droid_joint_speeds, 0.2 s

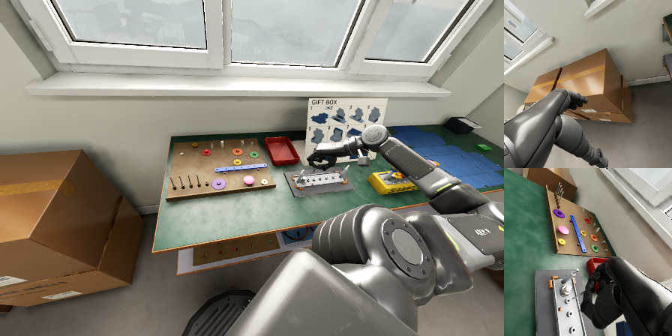R joints 113 130 -104 101 113 -61 -55, 228 -597 98, 8 2 -100, 95 30 8, 0, tips 18 38 106, 19 52 108, 7 45 63, -10 42 56, -22 42 51. L joints 110 66 -84 128 72 -83 63, 450 241 248, 0 0 -100, -100 0 0, 96, tips 15 12 123, 21 -106 124, 4 -106 125, -13 -107 122, -28 -104 102. Torso joints 197. Base. Head -46 41. Camera 119 -61 561, 43 -54 -73, -71 -70 10

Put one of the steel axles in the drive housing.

[0.02, 0.00, -0.08, -0.02, -0.01, 0.05, -0.04, 1.00, 0.000, 0.000, 0.000, 0.000, 0.000, 0.000, 0.000, 0.000, 0.000, 0.000, 0.000, 0.000, 0.000, 0.000, 0.000, 0.00, 0.00, 0.00, 0.00, 0.00, 0.00, 0.00, 0.00, 0.000, 0.000, 0.000, 0.000, 0.000, 0.000, 0.000, 0.000, 0.000, 0.000, 0.000, 0.000, 0.000, 0.000, 0.000, 0.000, 0.000, 0.000, 0.00, 0.00, 0.00]
